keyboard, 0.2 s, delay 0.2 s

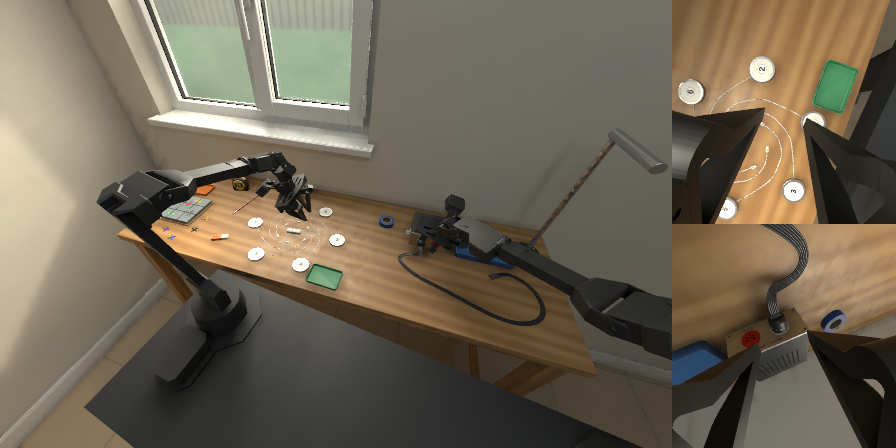R 304 582 560, -5 81 59, -94 -24 25, 46. L -97 514 603, 34 94 -1, -25 9 -96, 38. Camera 1512, 0 68 73, 100 0 0

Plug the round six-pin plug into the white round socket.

R> a1 r7 s5 L> x1
